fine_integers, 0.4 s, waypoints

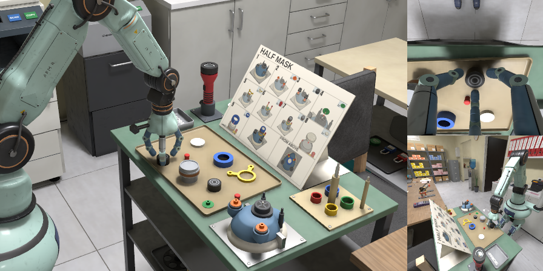R 423 89 31, 0 0 -100, 49 87 0, 49, tips 0 -33 147, 28 16 146, -28 16 147. Base. Camera -190 -1086 896, 46 72 -52, 85 -52 3
42261,8893,3111,7928,30351,-2,4900,0,-3267,14657,2815,1607,14650,-2817,1604,14661,0,0,0

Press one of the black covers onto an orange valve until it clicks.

42317,8864,2113,7922,30330,17,4865,0,-3226,14656,2788,1585,14642,-2777,1600,14656,-3,0,0
